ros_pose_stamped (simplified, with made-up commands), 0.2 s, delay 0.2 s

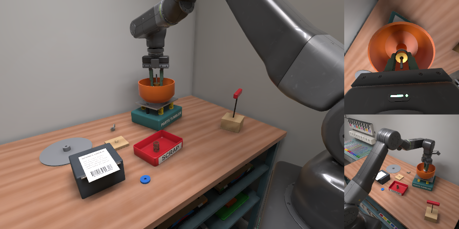R 691 -288 182, 0 0 -100, -85 -53 0, 31. Base. Camera 183 348 402, 50 -76 -42, -83 -56 0
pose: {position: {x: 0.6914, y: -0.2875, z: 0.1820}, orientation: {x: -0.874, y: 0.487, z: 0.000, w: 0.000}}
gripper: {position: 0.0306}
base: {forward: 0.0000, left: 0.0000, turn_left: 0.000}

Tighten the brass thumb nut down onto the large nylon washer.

pose: {position: {x: 0.6914, y: -0.2879, z: 0.1821}, orientation: {x: -0.584, y: 0.811, z: 0.001, w: 0.000}}
gripper: {position: 0.0000}
base: {forward: 0.0000, left: -0.0001, turn_left: 0.000}
